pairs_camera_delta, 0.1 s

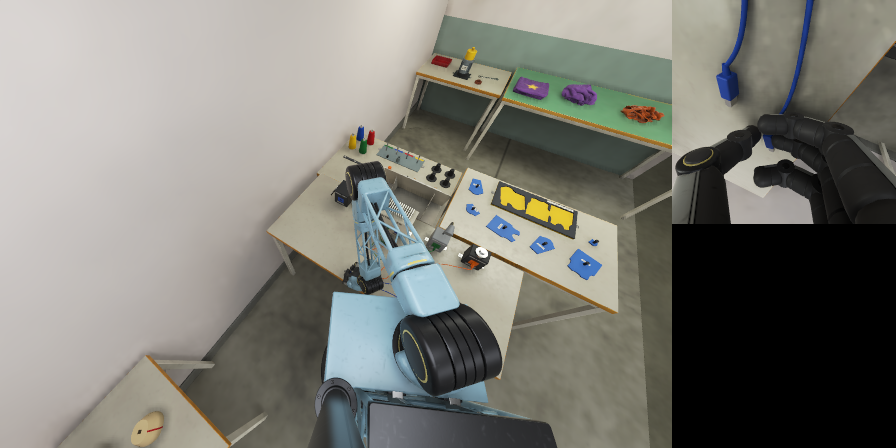R 78 288 1235, -27 11 96, -35 91 -21, 14, tips 0 -43 176, 30 -18 147, 0 -5 165, -30 -22 139. Base. Camera 1212, 0 -53 -85

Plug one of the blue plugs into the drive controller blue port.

position x=+0 y=+2 z=+3 rotation rx=-0.1 ry=+0.1 rz=+0.0 grip=-1 thumb thumb_x=+0 thumb_y=+0 thumb_z=+0 index index_x=+0 index_y=+0 index_z=+0 middle middle_x=+0 middle_y=+0 middle_z=+0 ring ring_x=+0 ring_y=+0 ring_z=+0 | base forward=+0 left=+0 turn_left=+0.0
